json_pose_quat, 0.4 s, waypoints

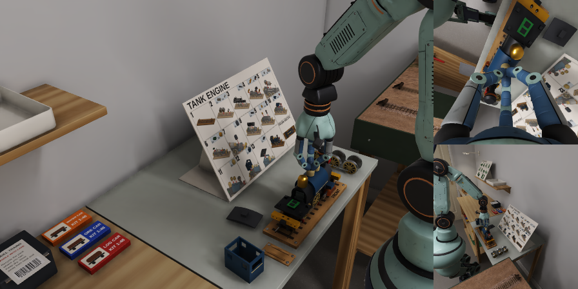R 210 -183 150, 0 0 -100, 92 -39 0, 0, tips 0 -6 147, 7 4 147, -6 5 147. Base. Camera 191 708 744, 24 -82 -52, -96 -26 -3
{"arm": {"position": [0.210, -0.183, 0.150], "rotation": [0.001, 0.832, 0.554, -0.001], "gripper": 0.000, "thumb": [0.000, -0.006, 0.147], "index": [0.007, 0.004, 0.147], "middle": [-0.006, 0.005, 0.147]}, "base": [0.000, 0.000, 0.000]}

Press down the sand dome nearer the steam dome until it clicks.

{"arm": {"position": [0.210, -0.181, 0.142], "rotation": [0.000, 0.832, 0.554, -0.001], "thumb": [0.000, 0.001, 0.143], "index": [-0.001, 0.000, 0.142], "middle": [0.002, -0.001, 0.143]}, "base": [0.000, 0.001, 0.000]}
